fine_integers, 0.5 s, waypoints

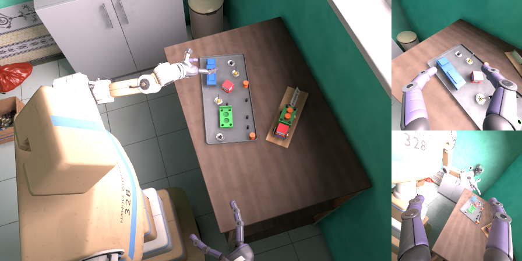R 310 -180 337, -24 96 -16, 87 28 41, 126, tips 0 -74 146, 0 74 147. L 475 471 142, 73 39 -56, 57 -80 18, 90, tips 0 58 146, 0 -49 147. Base. Camera 274 -342 1257, 7 43 -90, 96 -28 -6
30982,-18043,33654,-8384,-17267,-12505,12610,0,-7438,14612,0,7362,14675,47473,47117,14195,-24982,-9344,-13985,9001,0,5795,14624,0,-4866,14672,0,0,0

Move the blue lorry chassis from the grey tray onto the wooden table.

31052,-17991,33619,-8383,-17267,-12498,12610,0,-7436,14613,0,7360,14675,49328,47432,9008,-21973,-13563,-10150,6227,0,4219,14626,0,-3475,14673,-4,-6,3
